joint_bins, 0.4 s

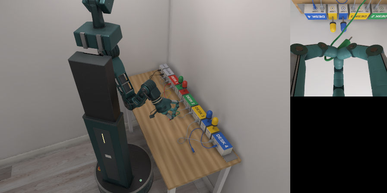R joints 118 25 126 7 -113 -110, -25 -434 358, 49 -52 -70, 87 30 39, 0, tips 0 -10 137, 4 3 134, -9 5 138. Torso joints 759. Base. Camera -925 -587 1287, 70 26 -67, 32 -95 -4

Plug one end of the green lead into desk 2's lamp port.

138 143 147 152 129 198 36 128 128 128 128 128 128 128 128 128 128 128 128 128
